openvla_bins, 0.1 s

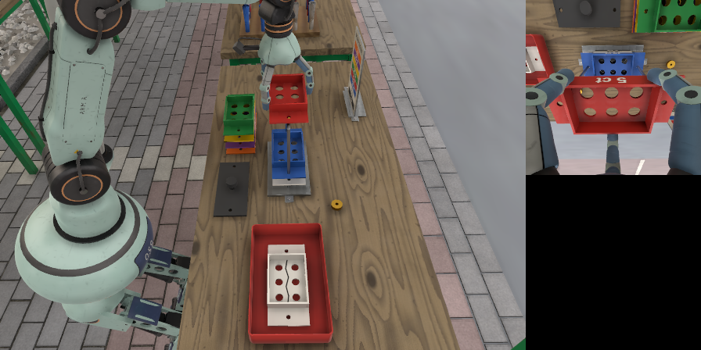R 42 -209 936, 5 68 73, 52 -65 56, 112, tips 0 -64 148, 53 26 148, -60 33 146. Base. Camera 823, -5 -68 -73

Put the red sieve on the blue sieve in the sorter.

128 128 128 128 128 128 175 128 128 128 128 128 128 128 128 128 128 128 128
